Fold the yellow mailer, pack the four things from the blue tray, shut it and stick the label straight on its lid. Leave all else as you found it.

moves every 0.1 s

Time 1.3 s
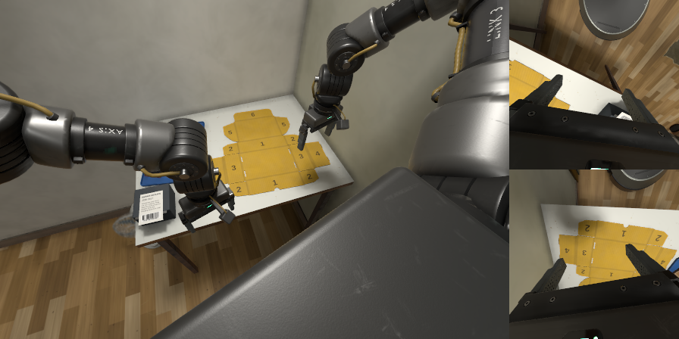C554 R549629373500600500416500446110e585513352 L470642311500600500416500446110e421540293 E467554

hold
R491500490500497500500
R479500476500492500500
R468500464500489500500
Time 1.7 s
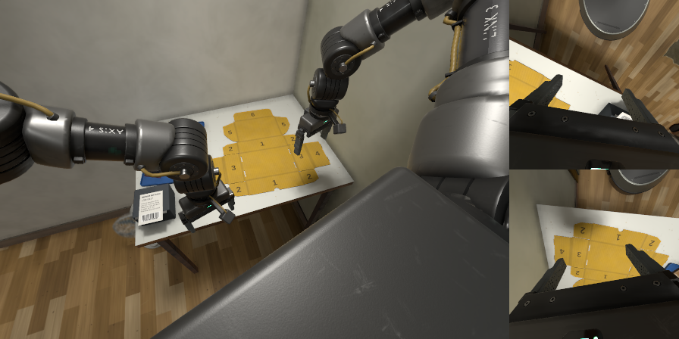C554 R544630367500600500420500440110e582513352 L470642311500600500416500446110e421540293 E467554

R465499461500488500500
R465499461500488500500
R466499461500487500500e470503509
R474500470499490500500e480506508
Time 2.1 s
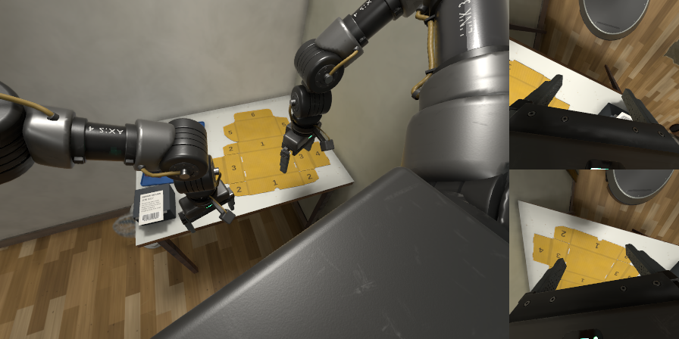C554 R530629352500600500431501427110e570511356 L470642311500600500416500446110e422540293 E467554

Re491504504
R497500497
hold
hold
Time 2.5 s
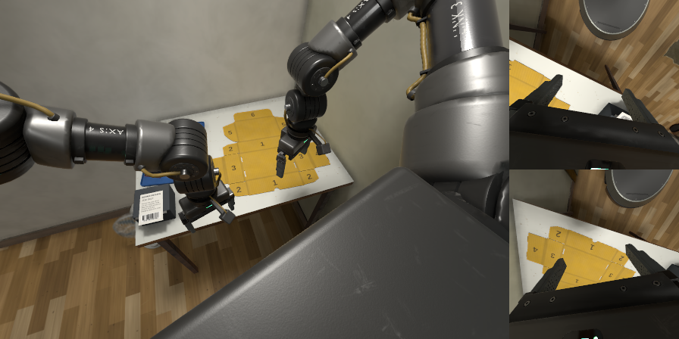C554 R528630350500600500433500426110e567512357 L470642311500600500416500446110e421540293 E467554

R500499500 L500499499
R500495500e502495499 L499495499e500495500
R500488500e501488500 L500487500e500487500
R500479500e501480500 L500479500e500480500
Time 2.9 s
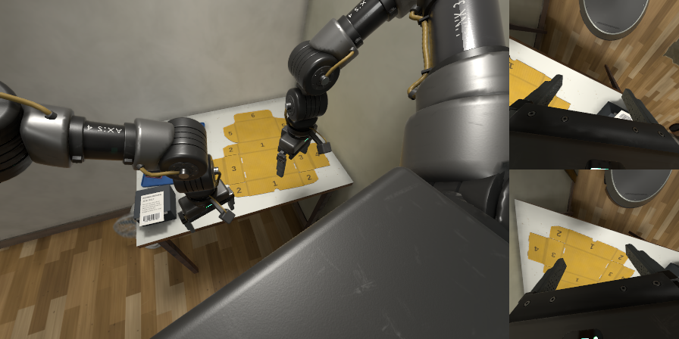C554 R528629350500600499432500426110e568513356 L470641311500600500416500446110e421540293 E467554

R500473500e501474499 L500473500e499474500
R500472499e502473498 L500473499e499474499
R500475499e501476499 L500475499e500476500
R500477500e500477500 L500478500e500478500
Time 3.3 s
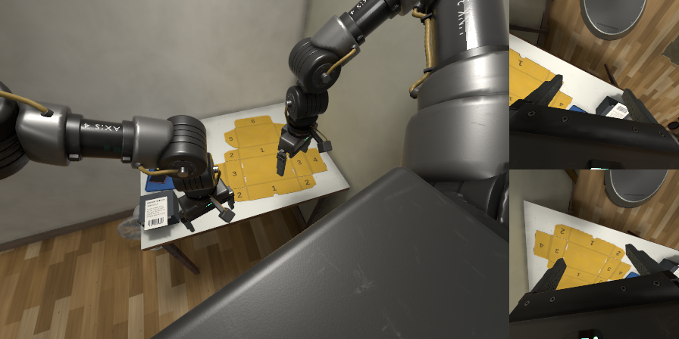C554 R528628350500600500432500426110e568512356 L470640311500600500416500446110e421540293 E467554

R500478500e500477500 L500478500e500478500
R500479500e500478500 L500479500e500478500
R500480500e500479500 L500479500e500479500
R500484500e499483502 L499484500e500484501
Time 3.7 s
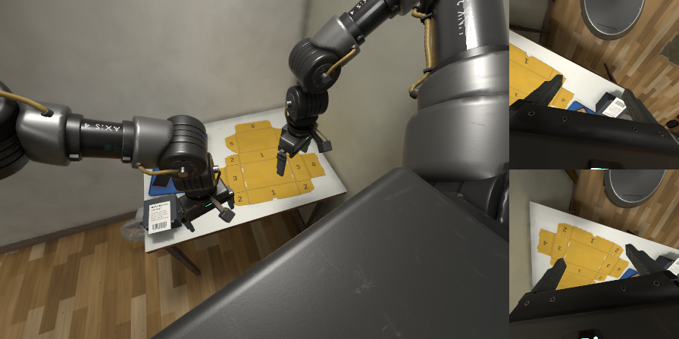C554 R528628350500600500432500426110e568512356 L470640311500600500416500446110e421539293 E467554

Re498490503 L500492499e500491501
hold
R500500500 L500500500
hold
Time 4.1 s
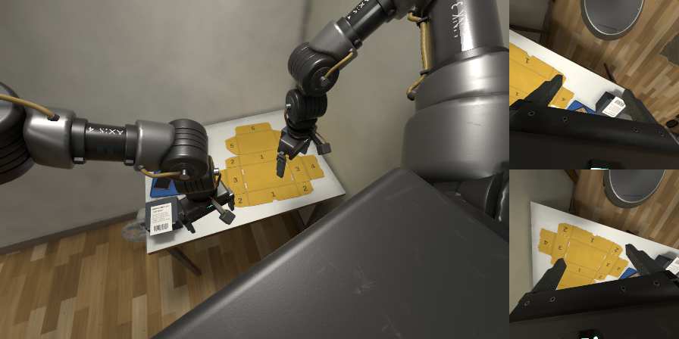C554 R528630350500600499432500426110e567512357 L470642311500600500416500446110e421540293 E467554

hold
hold
B501500502
B506500510
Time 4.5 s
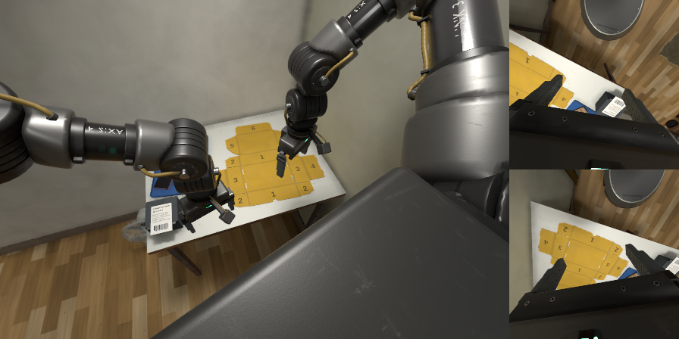C554 R528629350500600500432500426110e568512357 L470642311500600500416500446110e421540293 E467554

B513500522
R497501502 B520501535
B526501547
L495501502 B532502556
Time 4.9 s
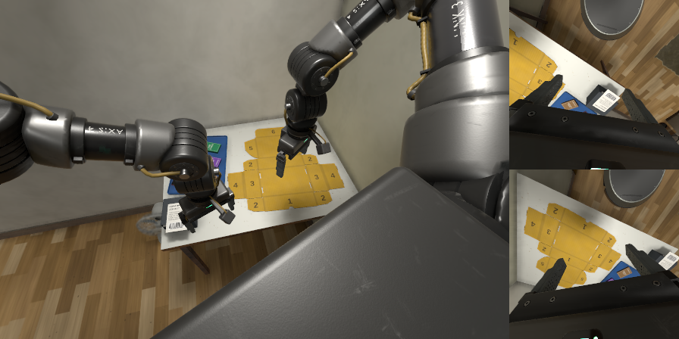C554 R528630350500600500433500426110e570512354 L470642311500600500416500446110e423540293 E467554

B537502563
R498499499 L498500499 B541503569
B544503575
B545503577
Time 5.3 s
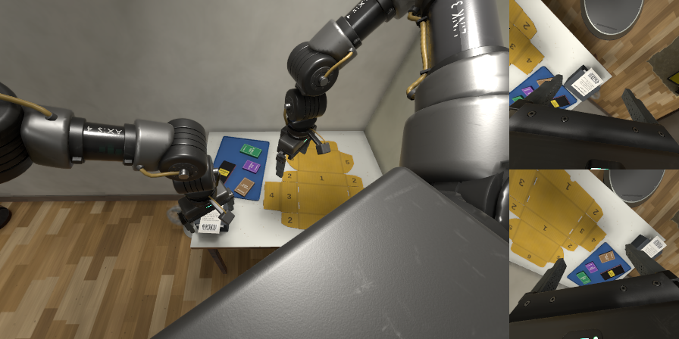C554 R528629350500600500432500426110e572512353 L469642311500600500416500446110e424540293 E467554

B546503579
B544503577
R499499499501499500500 B542503574
B539503568
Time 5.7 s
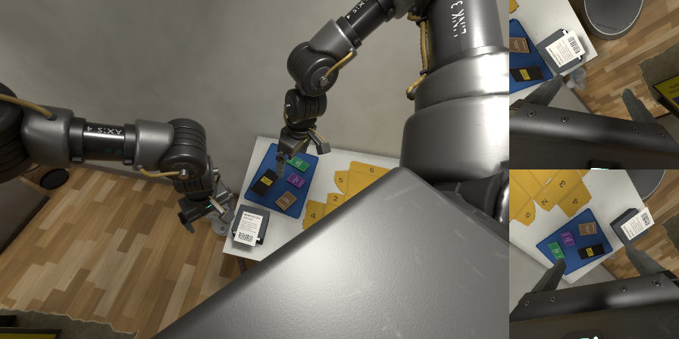C554 R528630350500600500433500426110e572512352 L470642311500600500416500446110e424540293 E467554

B535502559
B530502550
B524502540
B516501529
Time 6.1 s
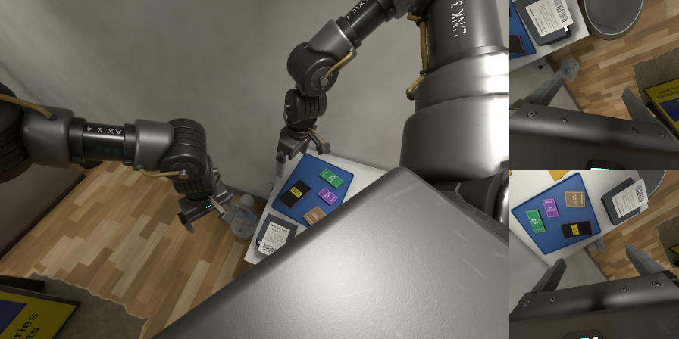C554 R528629350500600500433500426110e569512355 L470642311500600500416500446110e423540292 E467554

R502499498 L502499499 B509501515
R504499497500501501500
hold
hold
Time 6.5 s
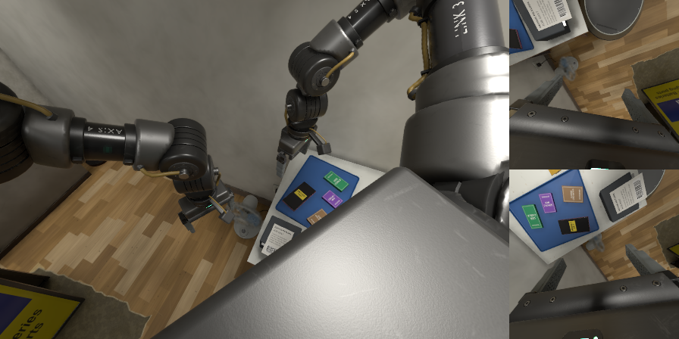C554 R528629350500600500432500426110e567512357 L470642311500600500416500446110e421540293 E467554

hold
hold
B500500500
R500499501
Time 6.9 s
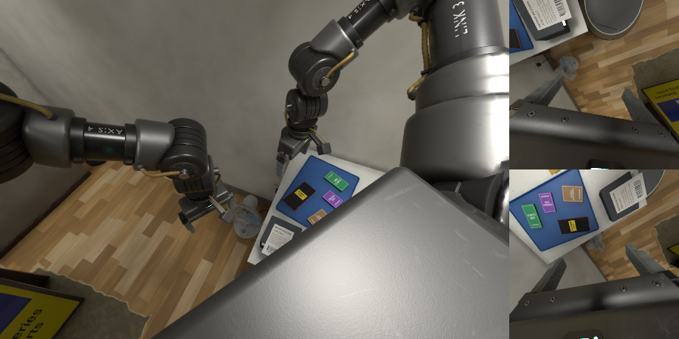C554 R529629350500600500432500426110e568512356 L470642311500600500416500446110e422540293 E467554

R503498503501501501500
R506497508503502502500
R508496514505502503500e515497495
R511495520506503503500e520495493 L500500500
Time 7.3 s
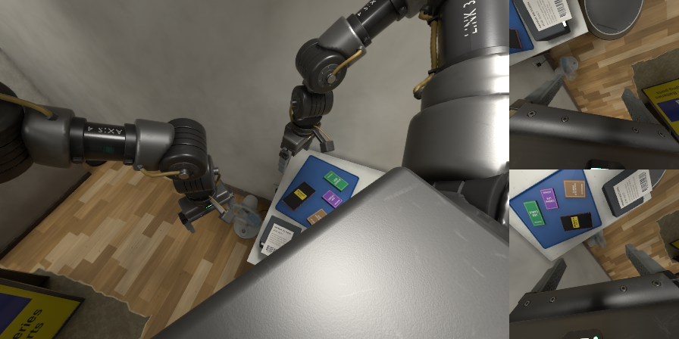C554 R531628354497600505431501428110e572512355 L470642311500600500416500446110e421540293 E467554

R514494524507504504500e526496491
R517493527509505505500e533498489
R522492530510506506500e538499486
R526492531511507506500e542502483
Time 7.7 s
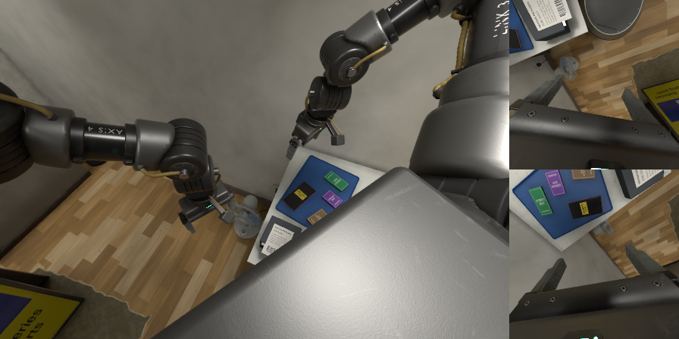C554 R539626366491598517425504434110e584511351 L470642311500600500416500446110e421540293 E467554

R529493532512508507500e546506480
R531495531513508507500e548512478
R533497529513508507500e549517476
R533502525513508506500e548525476
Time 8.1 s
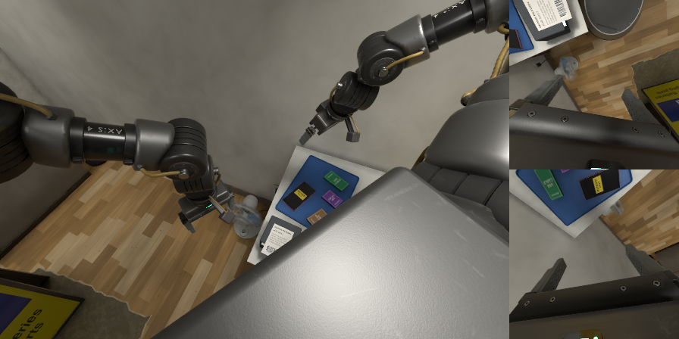C554 R551624378484592535418507443110e604515342 L470642311500600500416500446110e421540293 E467554

R531508521513508506500e546533476
R528514518512509506500e543541476
R522520514511508506500e537548478
R513526509510507505500e531555480
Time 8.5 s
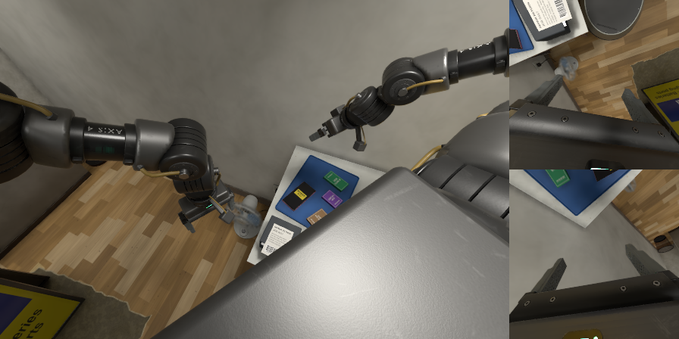C554 R562630384481584551412508454110e620530332 L470642311500600500416500446110e421540293 E467554

R502531505509506504500e522561485
R490536502507504503500e514568490
R478539501505502503500e503570494
R465542500504500502500e492572500
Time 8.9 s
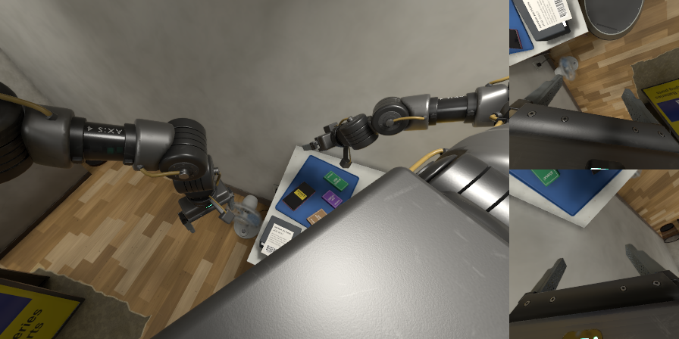C554 R557645386480578559409508459110e627557327 L470642311500600500416500446110e421540293 E467554

R454544499503498501500e480571506
R445545500502496500500e469568510
R440545501500494499500e461562513
R436545501499492498500e453557514
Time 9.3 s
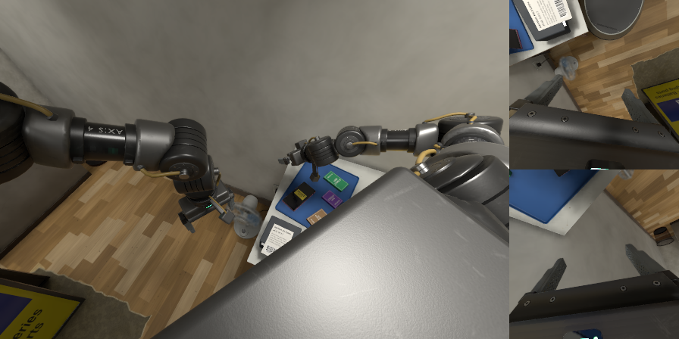C554 R534664386477577559412509453110e615585331 L470642311500600500416500446110e421540293 E467554

R434543501499491498500e449551514
R432539499498490497500e445544513
R431535497498489496500e442538512
R429529495499488496500e440531511
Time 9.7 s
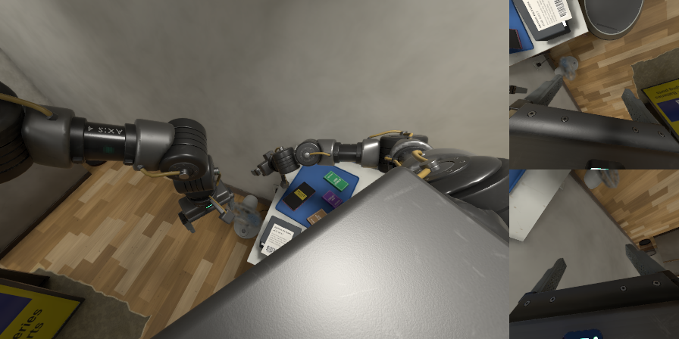C554 R507679386472580553420512441110e593603337 L470642311500600500416500446110e421540293 E467554

R430524494500487496500e440525509
R431518492501487496500e441519508
R433513491502487496500e442514507
R436508490502488496500e444509505
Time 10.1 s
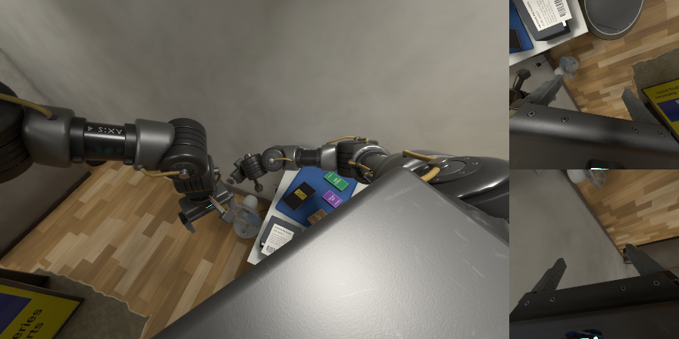C554 R479686383468581549433517428110e569612340 L470642311500600500416500446110e421540293 E467554

R442504491503488496500e449505503
R446501491503489497500e453502502
R453499491503490497500e458500501
R459496492503491497500e463498500
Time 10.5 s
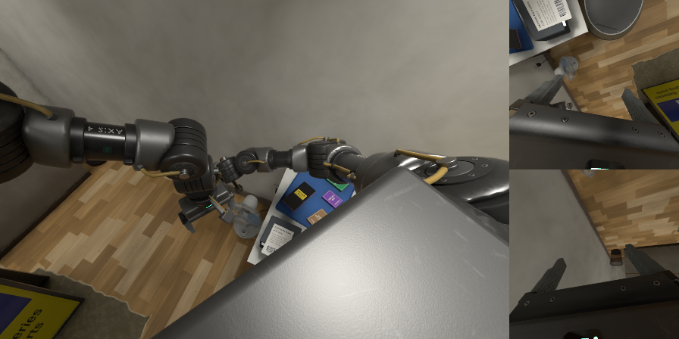C554 R458687380464580547446524419110e549613342 L470642311500600500416500446110e421540293 E467554

R466496493503493497500e469497499
R473496494503494498500
R479497495503495498500
R486497497
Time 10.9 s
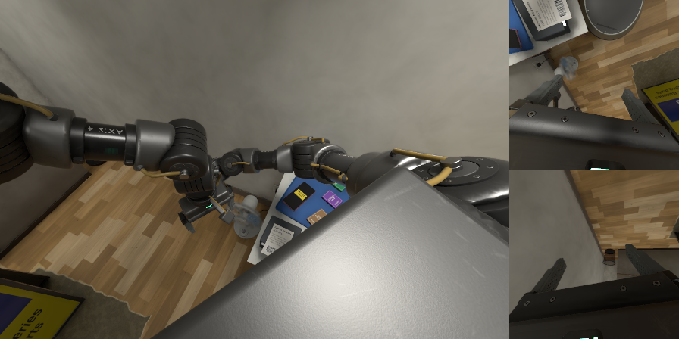C554 R447686378463580548454529416110e538612341 L470642311500600500416500446110e421540293 E467554

R492498498
R498499500500499500500
hold
hold
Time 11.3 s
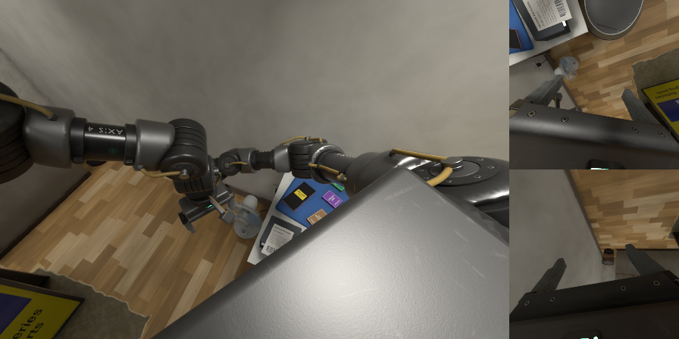C554 R446685378463580548455529416110e536612341 L470642311500600500416500446110e421540293 E467554

hold
hold
B500500496
B500500490
B500500483
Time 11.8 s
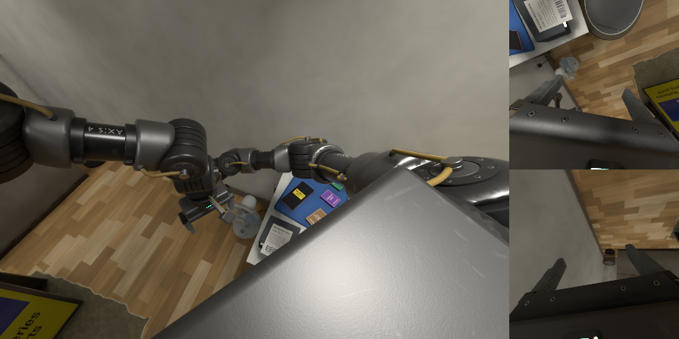C554 R446685378463580548454529416110e536612341 L470642311500600500416500446110e421540293 E467554

B500500477
B500500470
R501500500 L501500500 B500500464
R501500500 L501500500 B500500459
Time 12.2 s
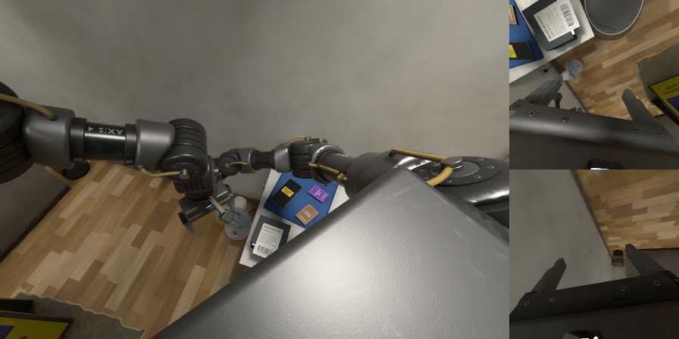C554 R446685378463580548454529416110e535612342 L470642311500600500416500446110e420540292 E467554

B500500454
R501500500500501500500 B500500448
B500500443
R501500500 B500500438
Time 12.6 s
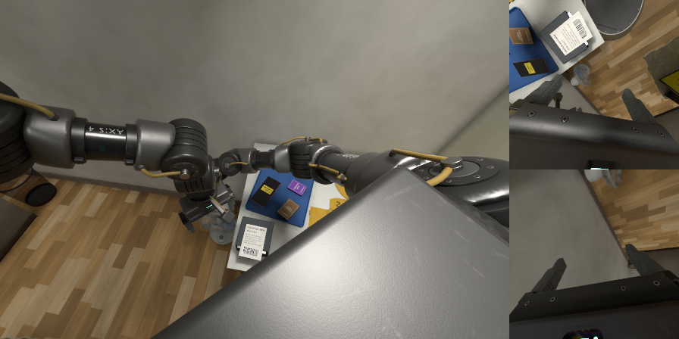C554 R446685378463580548454529416110e534612342 L470642311500600500416500446110e420540291 E467554

B500500434
B500500430
R501499500 B500500428
L501500500 B500500424
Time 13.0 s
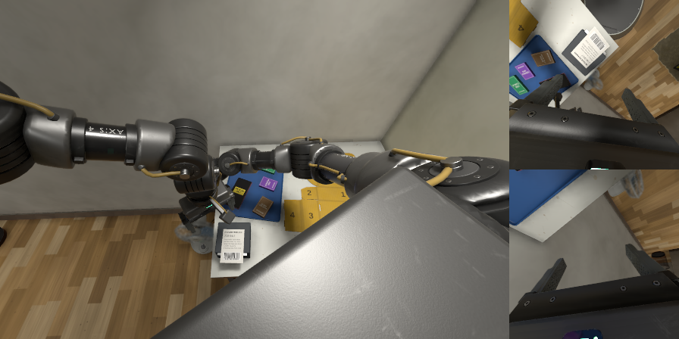C554 R447685378463580548454529416110e533612342 L470642311500600500416500446110e419540291 E467554

B500500420
B500500418
B500500416
B500500413
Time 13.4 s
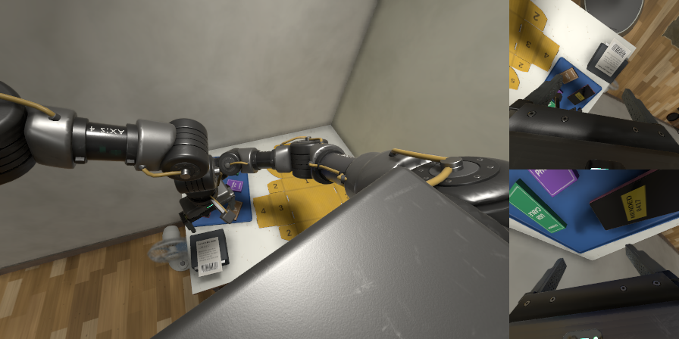C554 R447685378463580548454529416110e533612342 L470642311500600500416500446110e419540290 E467554

B501500413
B501500412
B500500412
R501500500 B500500413
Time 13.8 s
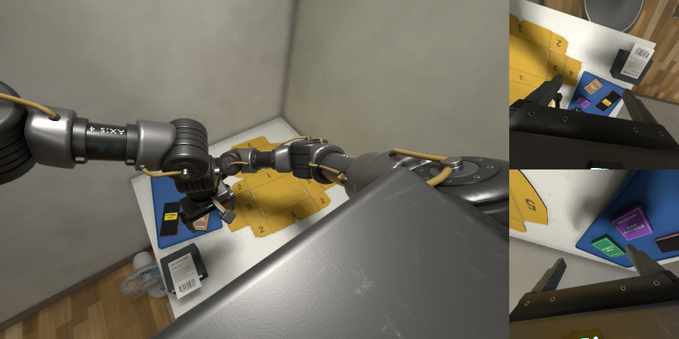C554 R447685378463580548454529416110e533612342 L470642311500600500416500446110e420540290 E467554

B500500414
B500500414
B500500416
B500500419
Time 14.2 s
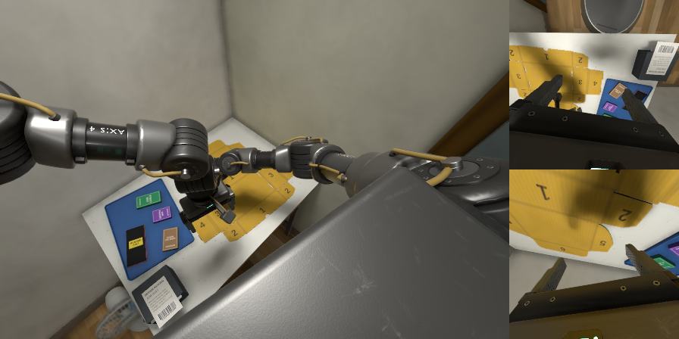C554 R447685378463580548454529416110e534612342 L470642311500600500416500446110e419540291 E467554

B500500422
R499500499 B500500424
L500499499 B500500428
B500500433
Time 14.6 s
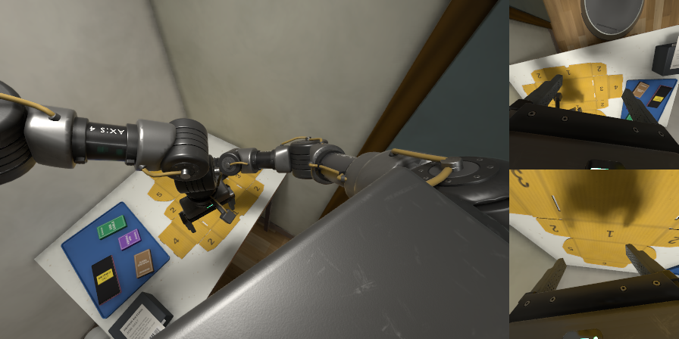C554 R447686378463580548454529416110e534612342 L470642311500600500416500446110e420540291 E467554

B500500436
B500500441
B500500446
R499499499 L499500499 B500500452
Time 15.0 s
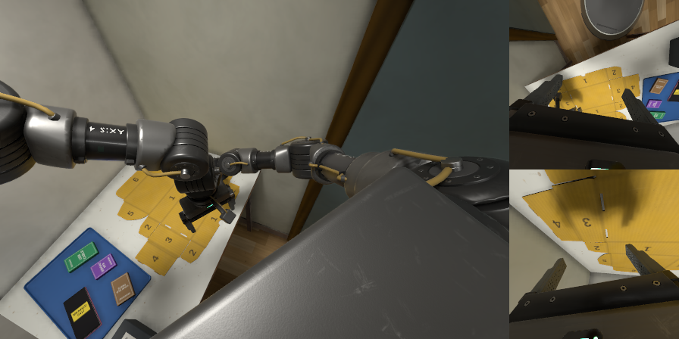C554 R447686378463580548454529416110e535612341 L470642311500600500416500446110e420540291 E467554

B500500457
B500500463
R499500500 B500500468
R499500500 B500500474
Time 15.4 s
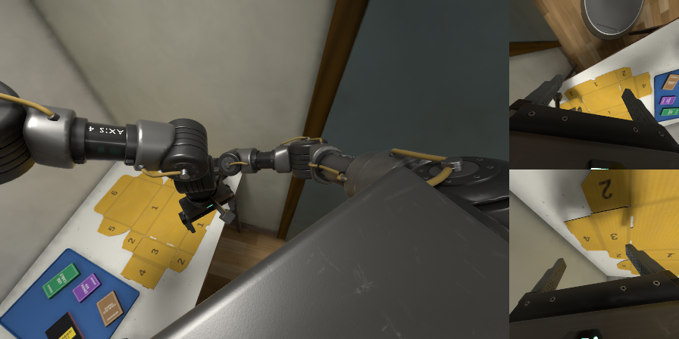C554 R446685378463580548454529416110e536612341 L470642311500600500416500446110e421540292 E467554

B500500481
B500500487
R498500499 L499500499 B500500493
hold
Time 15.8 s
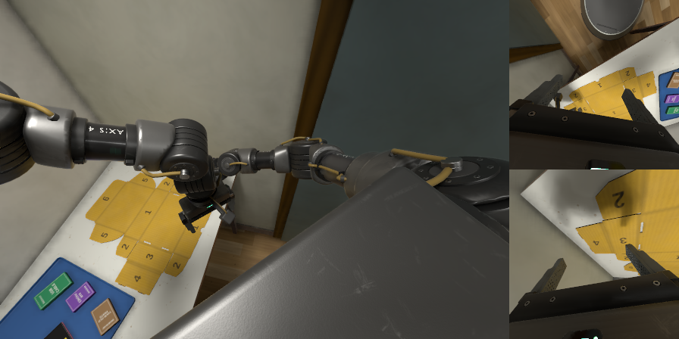C554 R446685378463580548454529416110e536612341 L470642311500600500416500446110e421540293 E467554

hold
L499500500
hold
R500499500500499500500
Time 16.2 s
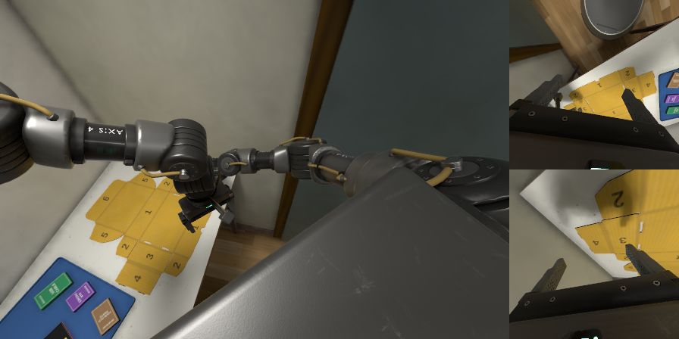C554 R446686378463580548454529416110e536612341 L470642311500600500416500446110e421540293 E467554

hold
hold
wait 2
L500499501500498500500
L501499503501496499500
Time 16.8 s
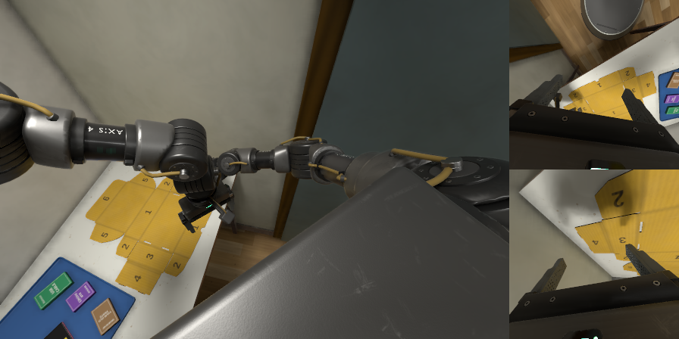C554 R446685378463580548454529416110e536612341 L470642311500600500416500445110e421540293 E467554

L501498505502493498500
L501497507502490497500
L501495509503487496500
L501494511503484495500
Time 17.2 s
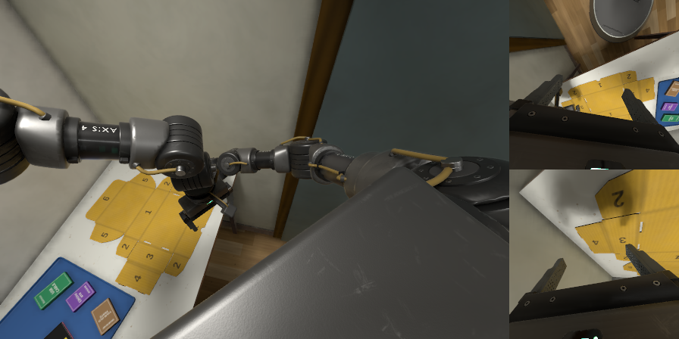C554 R446685378463580548454529416110e536612341 L470641314503600503424505435110e419540293 E467554

L502493513504481495500
L501492516504478494500
L500491519504475493500
L499489520504473491500
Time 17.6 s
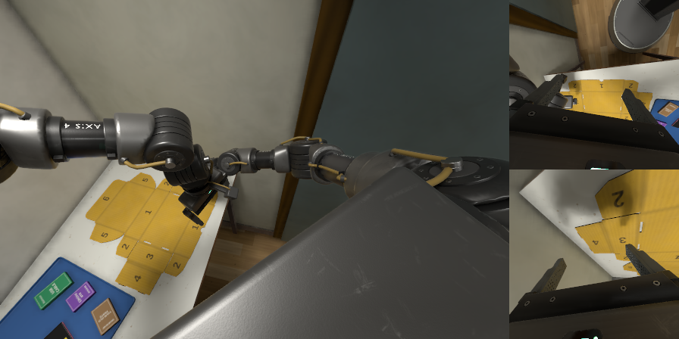C554 R446685378463580548454529416110e536612341 L471638320510599510448514416110e413542291 E467554

L497487522505470490500
L495485524505467489500
L494484526504465487500e479504492
L491483527503463485500e478503491
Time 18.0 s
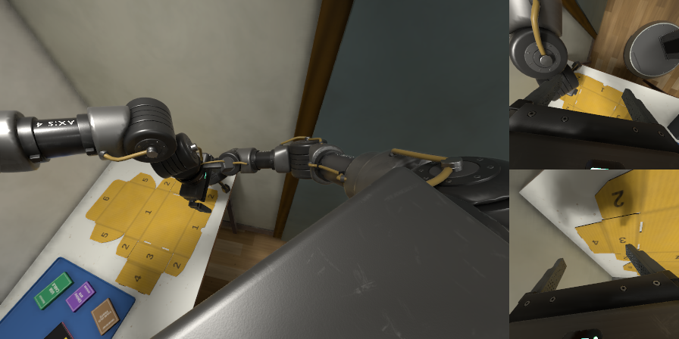C554 R446685378463580548454529416110e537612341 L469632330518596522492524403110e406544289 E467554

L489482528503461484500
L487482528503459482500
L486486525502458480500
L484490523500457478500e477517488
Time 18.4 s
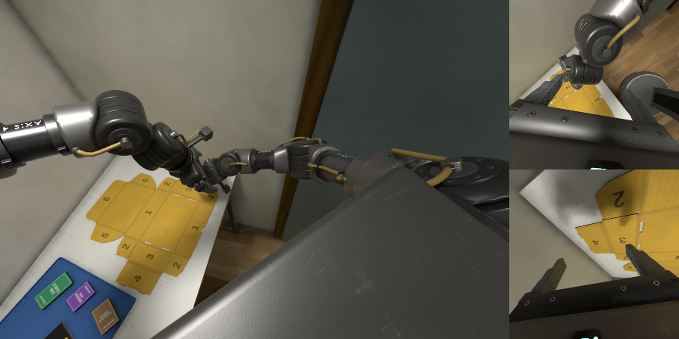C554 R446686378463580548455529416110e536612341 L464626341524590537551521417110e397548285 E467554

L485496519498456476500e480521488
L486502516497455474500e483524488
L487507512496455473500
L486512510494454471500
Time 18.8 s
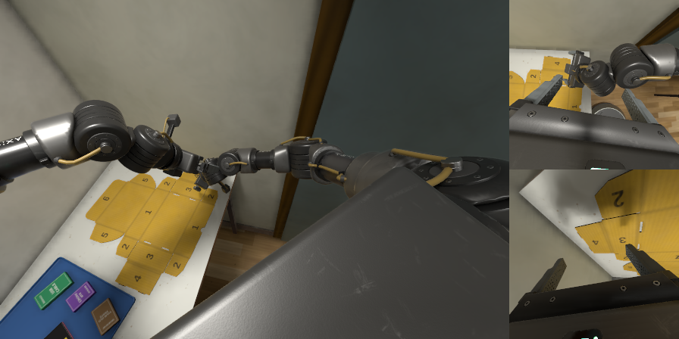C554 R446685378463580548454529416110e536612341 L459625348527582550593492464110e389557280 E467554

L483515507493454470500e486536484
L480517506493453470500e486536482
L478519503493452469500e486535480
L475521501493451468500e487536478
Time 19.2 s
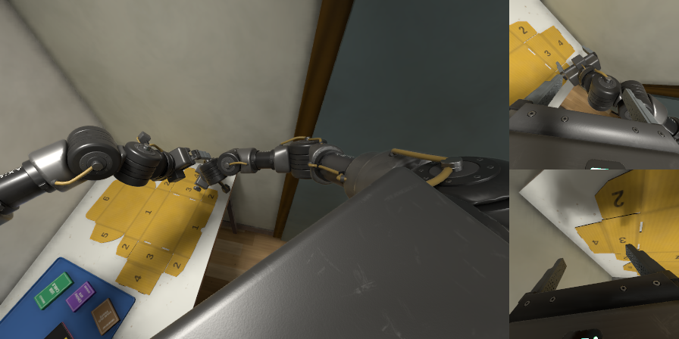C554 R446685378463580547455529416110e537612341 L451632351525577559583452527110e384571273 E467554

L472522499494451468500e488535476
L470523497494452469500e490534475
L468525494494452469500e491533474
L465526491495452470500e492532473
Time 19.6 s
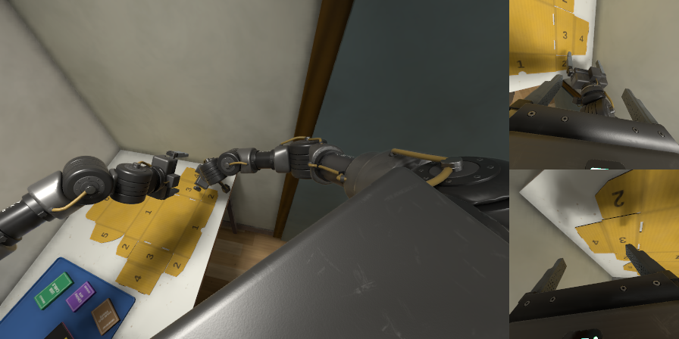C554 R446685378463580548454529416110e536612341 L439641350515574566520432571110e379585263 E467554

L464527487495452470500e493530472
L463528484496452471500e494528471
L463529481498453472500e496527471
L463529479499454474500e496525471
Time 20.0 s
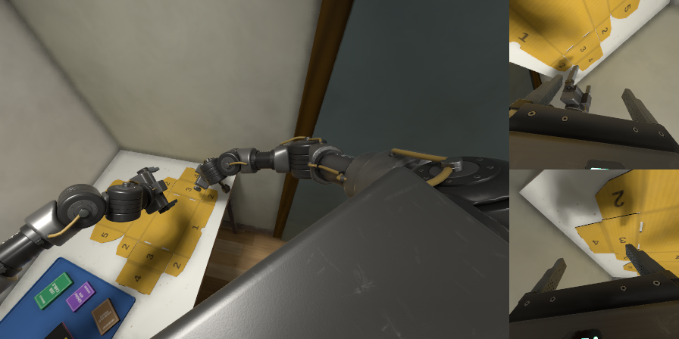C554 R446685378463580548454529416110e536612341 L424653344501574567446444563110e376597251 E467554

L463529476499455476500e497523471
L464528473500455477500e498521471
L466528471501457479500e498519471
L467526469502459481500e498517472
